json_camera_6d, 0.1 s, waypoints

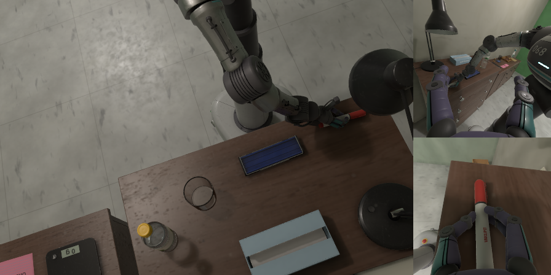R 380 -55 1139, 86 10 50, 25 78 -58, 9, tips 0 -12 95, 8 8 95, -8 9 96. L 341 -451 938, -49 86 -14, -87 -47 14, 83, tips 0 50 96, 8 -49 97, -8 -49 97. Camera 1114, -17 -35 -92
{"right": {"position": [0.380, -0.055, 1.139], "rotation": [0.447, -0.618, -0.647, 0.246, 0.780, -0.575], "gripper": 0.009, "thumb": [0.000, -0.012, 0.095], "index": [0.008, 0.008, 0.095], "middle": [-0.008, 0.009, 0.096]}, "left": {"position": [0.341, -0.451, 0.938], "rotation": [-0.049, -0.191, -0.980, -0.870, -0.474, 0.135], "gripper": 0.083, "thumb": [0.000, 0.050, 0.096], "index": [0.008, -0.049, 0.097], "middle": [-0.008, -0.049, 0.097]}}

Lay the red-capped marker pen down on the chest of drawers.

{"right": {"position": [0.381, -0.053, 1.143], "rotation": [0.445, -0.622, -0.644, 0.247, 0.777, -0.579], "gripper": 0.000, "thumb": [0.000, 0.010, 0.082], "index": [0.008, -0.009, 0.085], "middle": [-0.008, -0.010, 0.085]}, "left": {"position": [0.341, -0.451, 0.938], "rotation": [-0.049, -0.191, -0.980, -0.870, -0.474, 0.136], "gripper": 0.083, "thumb": [0.000, 0.050, 0.096], "index": [0.008, -0.049, 0.097], "middle": [-0.008, -0.049, 0.097]}}
